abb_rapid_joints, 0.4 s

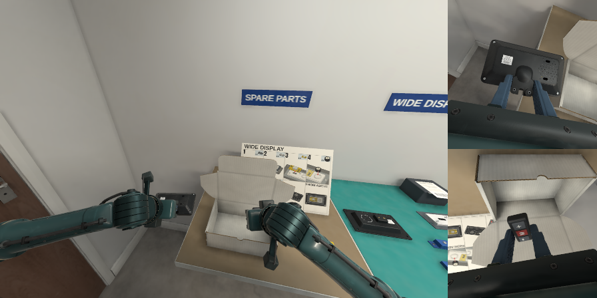R joints 38 19 -54 122 14 -97 -132, 461 -37 187, 65 15 -75, -23 97 -1, 29. L joints 45 66 -61 135 29 -81 -105, 441 264 185, 66 10 -75, 15 -99 0, 36. Torso joints 450. Base. Camera 119 16 605, 87 15 -47, 17 -98 0
T_ROB_R: MoveAbsJ [37.5,19.5,-53.6,122.2,13.5,-96.7,-131.8], vmax, fine, tool0;
T_ROB_R: g_MoveTo 28.9;
T_ROB_L: MoveAbsJ [45.0,66.2,-60.7,135.4,29.0,-80.7,-104.7], vmax, fine, tool0;
T_ROB_L: g_MoveTo 35.5;
Set_torso [449.9];
Set_base [0.0,0.0,0.0];

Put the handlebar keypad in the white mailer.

T_ROB_R: MoveAbsJ [37.5,19.6,-53.5,122.3,13.6,-96.6,-131.8], vmax, fine, tool0;
T_ROB_R: g_MoveTo 0.0;
T_ROB_L: MoveAbsJ [45.1,66.0,-60.8,135.5,28.9,-80.9,-104.7], vmax, fine, tool0;
T_ROB_L: g_MoveTo 0.0;
Set_base [2.3,18.5,-0.8];
